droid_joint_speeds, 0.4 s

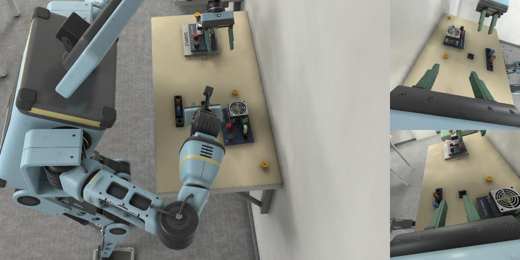R joints 112 37 -88 114 -78 37 -23, 443 35 100, -1 82 -58, 100 2 0, 36. L joints 111 65 -83 90 -42 68 -73, 533 273 119, 4 -81 -58, -100 -5 0, 68. Torso joints 385. Base. Camera 386 -881 1272, 2 57 -82, 100 -8 -3

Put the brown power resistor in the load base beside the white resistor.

[0.13, -0.19, -0.24, 0.39, -0.87, -0.22, 1.06, 0.67, 0.00, 0.00, 0.00, 0.00, 0.00, 0.00, 0.00, 0.38, -0.001, 0.000, 0.000, 0.000]
